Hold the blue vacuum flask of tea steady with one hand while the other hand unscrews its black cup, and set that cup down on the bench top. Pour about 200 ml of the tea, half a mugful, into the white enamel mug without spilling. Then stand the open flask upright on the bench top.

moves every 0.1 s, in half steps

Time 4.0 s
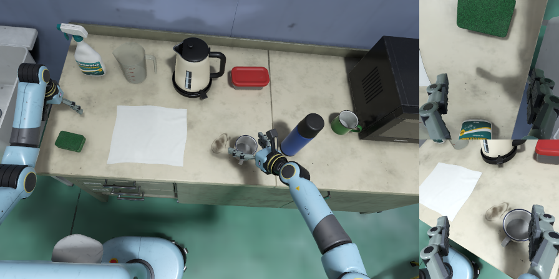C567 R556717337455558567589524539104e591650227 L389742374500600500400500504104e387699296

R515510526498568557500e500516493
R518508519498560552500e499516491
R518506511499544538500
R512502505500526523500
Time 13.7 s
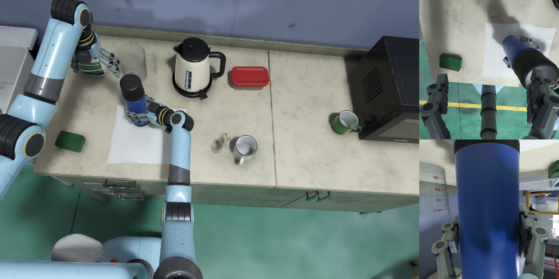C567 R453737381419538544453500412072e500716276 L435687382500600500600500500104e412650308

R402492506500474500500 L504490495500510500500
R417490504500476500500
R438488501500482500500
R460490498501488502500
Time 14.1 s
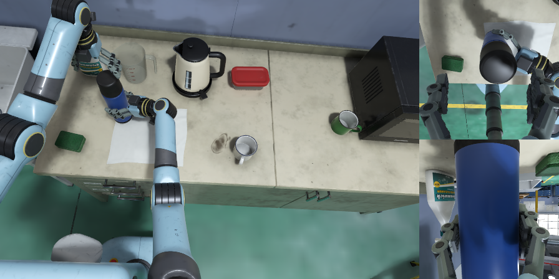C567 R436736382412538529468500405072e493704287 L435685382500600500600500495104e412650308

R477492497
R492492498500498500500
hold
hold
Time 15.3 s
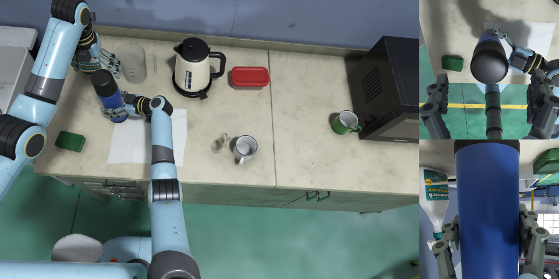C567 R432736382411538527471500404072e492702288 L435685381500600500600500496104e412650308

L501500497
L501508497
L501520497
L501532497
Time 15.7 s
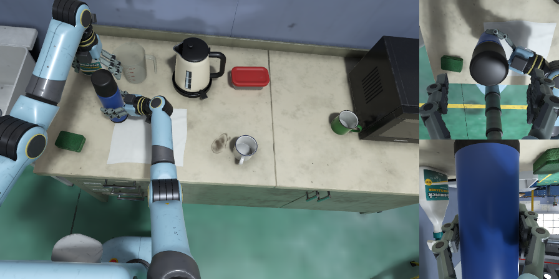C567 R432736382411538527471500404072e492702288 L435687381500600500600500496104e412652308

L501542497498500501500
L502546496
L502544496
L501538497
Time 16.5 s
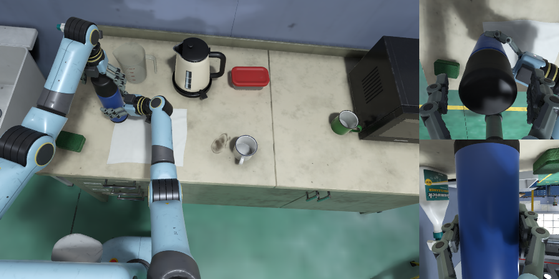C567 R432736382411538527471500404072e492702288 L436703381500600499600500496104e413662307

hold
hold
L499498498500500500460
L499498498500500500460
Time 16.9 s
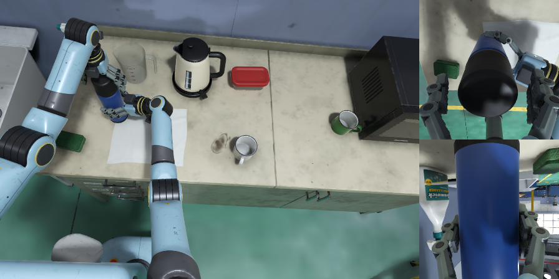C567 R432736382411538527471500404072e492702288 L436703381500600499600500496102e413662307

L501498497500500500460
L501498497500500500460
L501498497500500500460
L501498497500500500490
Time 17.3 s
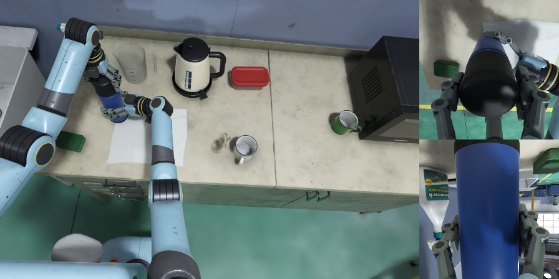C567 R433736382411537527471500404072e492702288 L436703381499600499600500496073e413662307

L501498497500500500490
L501498497502500499490
hold
hold
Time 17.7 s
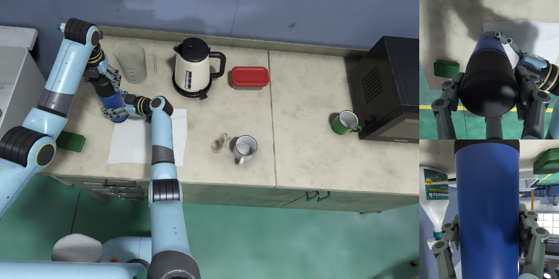C567 R433736382411537527471500404072e492702288 L436703381500600500600500496072e413663307

hold
hold
L501498497500486500500
L501498497500468500500
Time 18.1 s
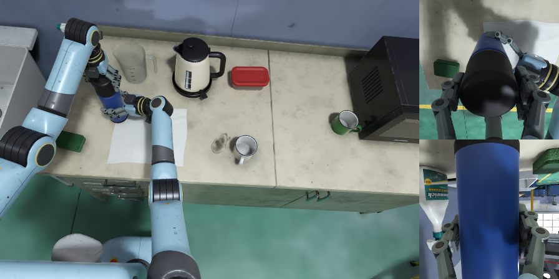C567 R432736382411537526472500404072e492702289 L436703381499600499600501498072e413662307

L500498500502444499500
L500500500502424499500
L500500500502404499500
L500500500501392502500
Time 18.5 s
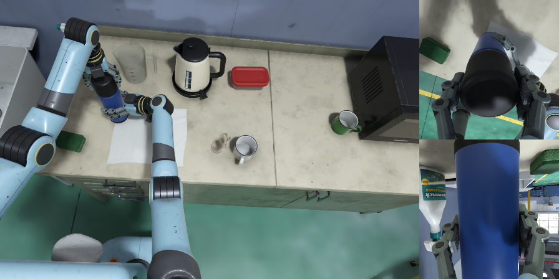C567 R433736382411538525473500404072e493701289 L436703381500600499590501544072e413662307

L499498498501388502500
L501498497500390500500
L501498497500390500500
L501498497500392500500
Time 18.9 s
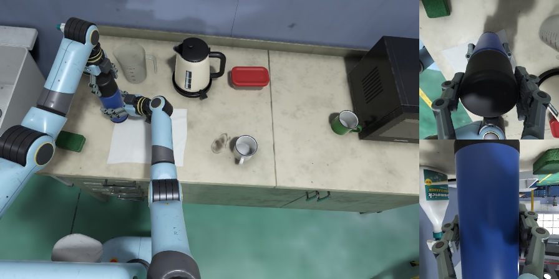C567 R432736382411538527471500404072e492702288 L436703381500600499528501596072e413662307

L500498496501392502500
R501496497500500500500 L500498496500390500500
L501498497500390500500
L501498497498392501500
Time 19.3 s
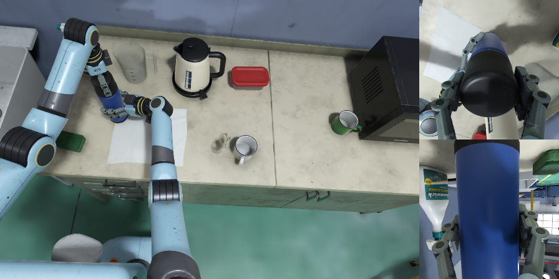C567 R433736382411537527471501404072e492703288 L436703381500600500450500587072e413663307

L501496497498392501500
L500498496500390500500
L500498496500390500500
L500498496498392501500
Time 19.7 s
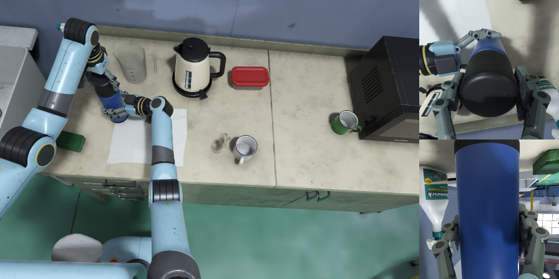C567 R433736382411537527471501404072e492703288 L436703381500600500403500523072e413663307

L501496497498392501500
L500498496500390500500
R500496500 L500498496500390500500
L500498496497392499500
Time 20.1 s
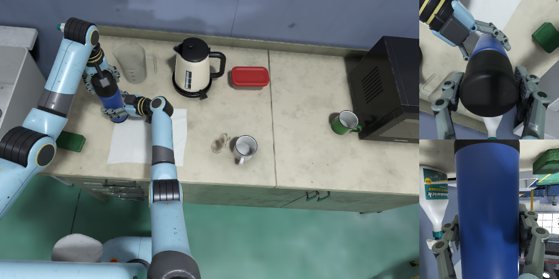C567 R433736382411537527471501404072e492703288 L436703381500600500416500446072e413663307

L502496496497392499500
L502498496500392500500
L501498495500392500500
L500498496499390498500
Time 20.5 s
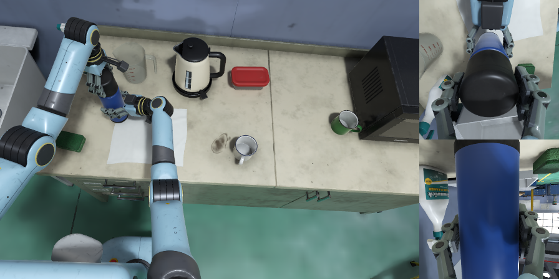C567 R433736382411537527471500404072e492702288 L436702381499600500481500402072e413662307

L501498497499390498500
L501496497500392500500
L502496496500392500500
L502498496500396500500
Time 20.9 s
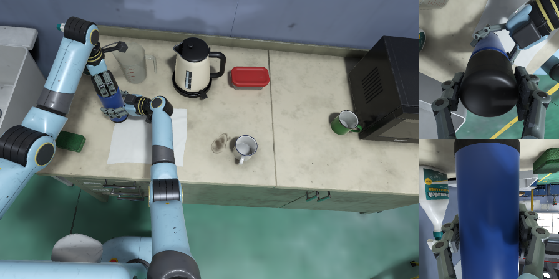C567 R433736382411537527471500404072e492702288 L436702381499600500558500418072e413662307

L501498497499420498500
L501498497499448498515
L501498497500474500500
hold
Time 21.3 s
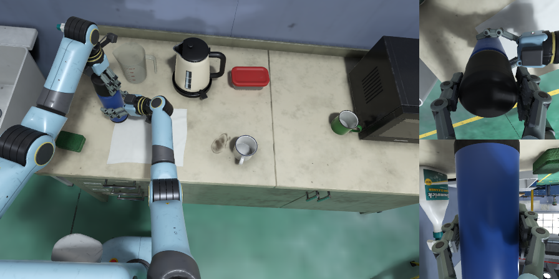C567 R433736382411537527471500404072e492702288 L436702381499600499586500450080e413661307

hold
L499498498499508498500
L499496498499546498500
L499496498502586499500
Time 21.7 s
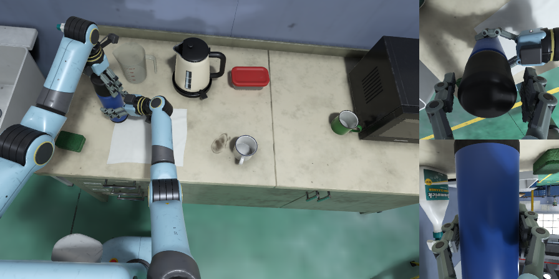C567 R432736382411538527471500404072e492702288 L436702381500600499579499438090e413661307

L501498497502604499500
L501500497500608500500
L499498498500610500500
L499498498500604500500
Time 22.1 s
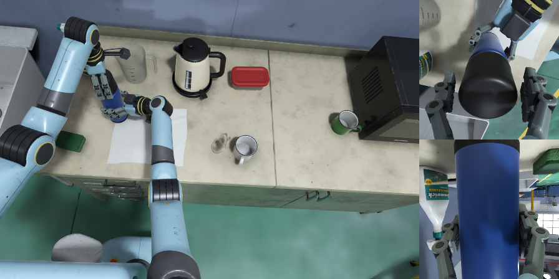C567 R432736382411538527471500404072e492702288 L436702381500600499511499401090e413661307

L499498498500578500500
L501498497500550500460
L501498497499524498460
L500498496500508500460
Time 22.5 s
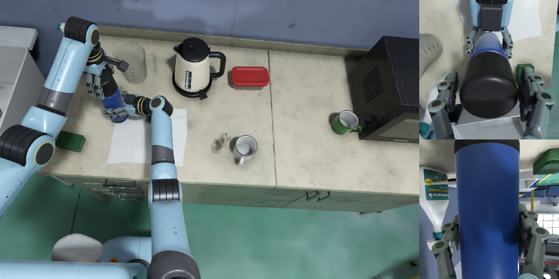C567 R433736382411538527471500404072e492702288 L436702381500600499470499405079e413661307

L498498497500500500460
L501498497500498500490
L501496497500498500490
L501498497500492500490
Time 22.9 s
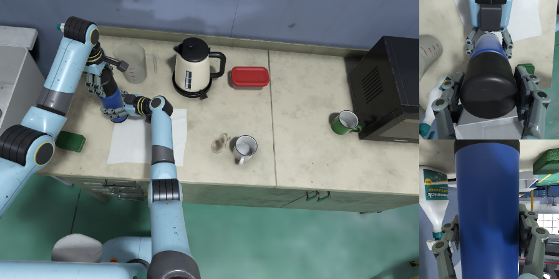C567 R432736382411538527471501404072e492702288 L436702381500600499470499405072e413661307

L499498498500456500500
L499498498500414500500
L499496498501394502500
L500496496501392502500
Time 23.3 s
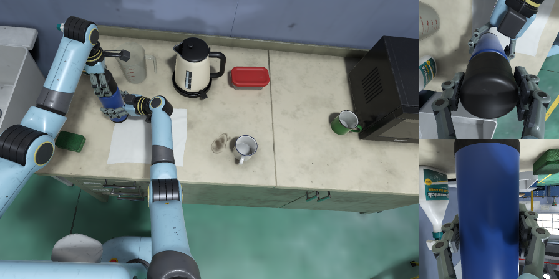C567 R432736382411538527471501404072e492702288 L436702381500600499522499402072e413661307

L500494496500392500500
L500494496500396500500
L501492497498420501500
L501492497498450501500
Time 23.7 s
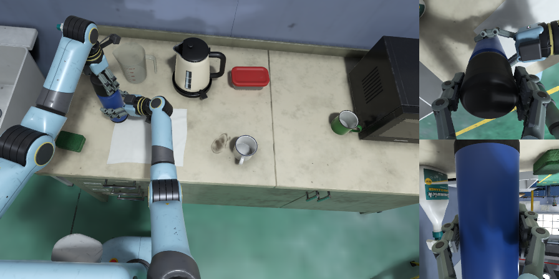C567 R432736382411537527471501404072e492703288 L436701381500600499581500441072e413661307

L501494497500476500500
L500496496
hold
hold
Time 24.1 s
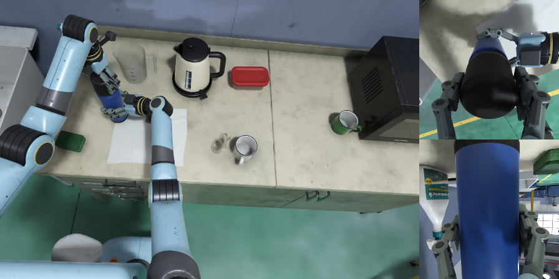C567 R433736382411537527471501404072e492703288 L436701381500600500587500450072e413661307

hold
L501490497500502500500
L501482497500504500500
L499468498500506500500
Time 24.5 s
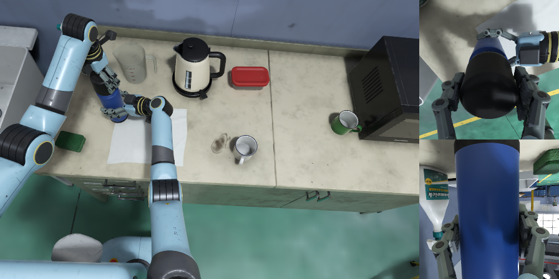C567 R433736382411537527471501404072e492703288 L436699381500600500586500449072e413660307

L497456499500508500500
L489448502502508499500
R505494497500502500500 L480448505503506501500
R513494495500504500500 L460460514505500501500
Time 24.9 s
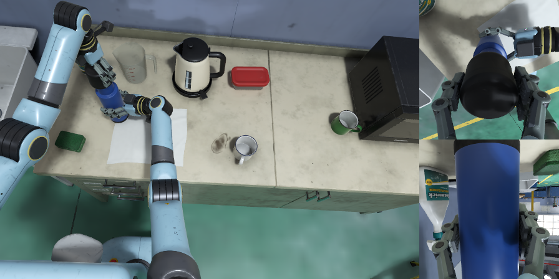C567 R433736382412539527470501404072e492703288 L434689382500600500583500444072e412654308

R525492490499508503500 L440476521507492500500
R540492486499514503500 L430504519508488498500
R556488481500522500500 L429530513506488499500
R573486474500528500500 L437558499503488501500
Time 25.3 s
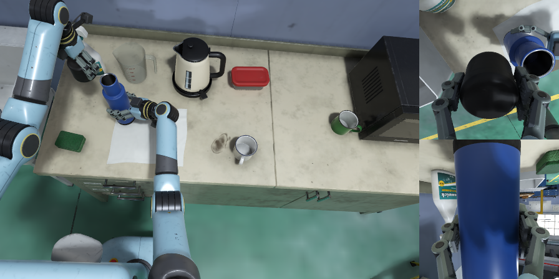C567 R441735380415539536460500408072e494712279 L420690386501600505587502450072e405660310

R584484470501530502500 L449574488498490501500
R593486465501532502500 L463590480496494500500
R595486464500534504500 L472596479496496500500
R590488464498534508500 L479602480496496500500
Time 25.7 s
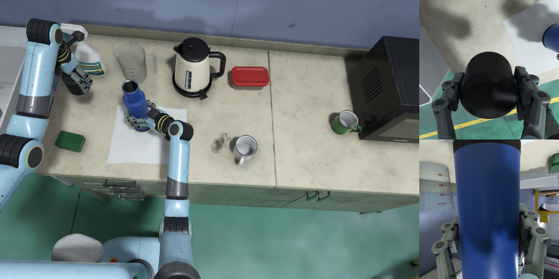C567 R461732373426538556440499420072e501725262 L411709383500600503589501455072e400676307

R585490467496532514500 L484604484
R577492469497530518500 L488606484498498501500
R574496471497528523500 L490604483498498501500
R570498473493526525500 L491600480
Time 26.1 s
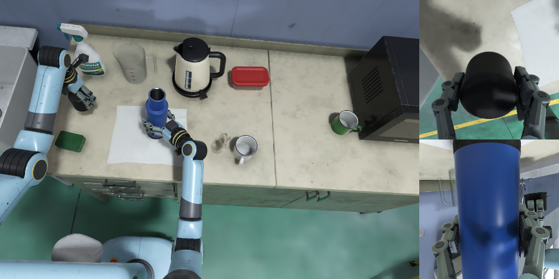C567 R477731366436531570424488436072e512730248 L408732380500600501590500457072e399688302

R568502474492524526500 L490596478500498500500
R564502475490524527500 L492588482
R564504475490522527500 L495578484500500500500
R562506476490522527500 L498562489
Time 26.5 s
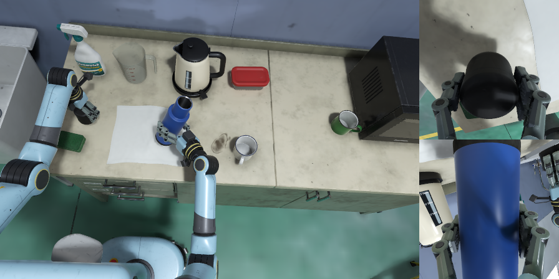C567 R492732360443524578419468451072e523731237 L407751377500600500590500457072e397696297

R562510476487522526500 L499550494500500500500
R560510477486520527500 L499534498
R560510477486520527500 L499524498
R560512477484520528500 L500514500
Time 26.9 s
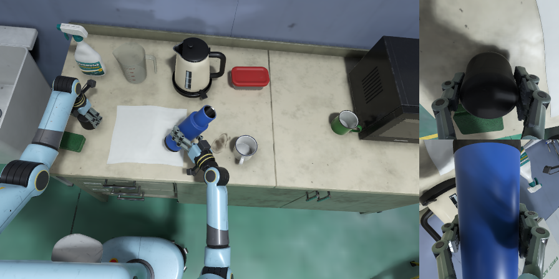C567 R505735355451522584422447468072e533730228 L406760376500600500590500457072e397696297

R558514476484518528500 L499508498
R556514477483516526500
R556514477485514525500 L499500498
R551512477486510524500
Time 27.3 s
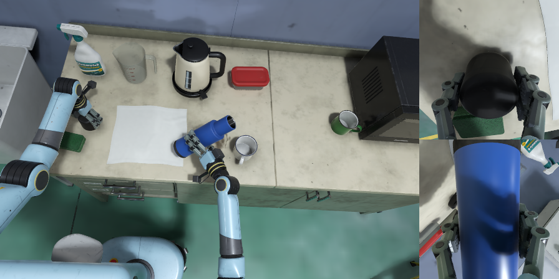C567 R517738350456523587432428485072e544725221 L406762376500600500590500457072e397696297

R546512480488508523500
R535510484492506518500
R522504490497504511500
R510500494499502505500
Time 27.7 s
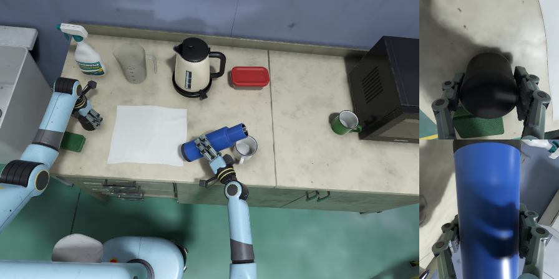C567 R525741347457522587442419492072e550722218 L406762376500600500590500457072e397696297

R503498498
hold
hold
hold
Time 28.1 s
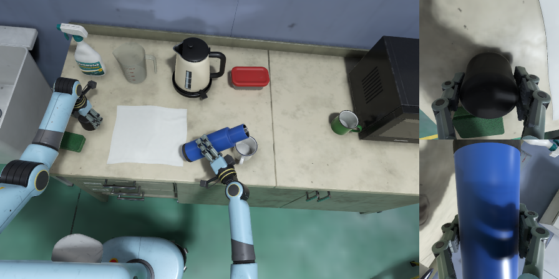C567 R525741347457522587443418493072e551722218 L406762376500600500590500457072e397696297

L499502498
L499506498
L500508500
L499498498
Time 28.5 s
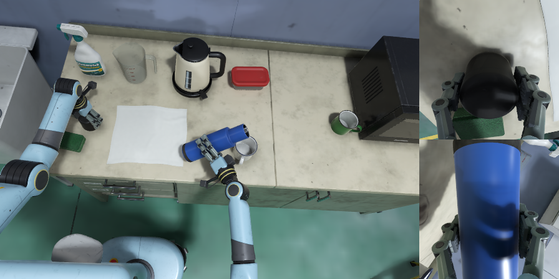C567 R525741347457522587443419492072e550722218 L406762376500600500590500457072e397695298

L499498498
hold
hold
hold
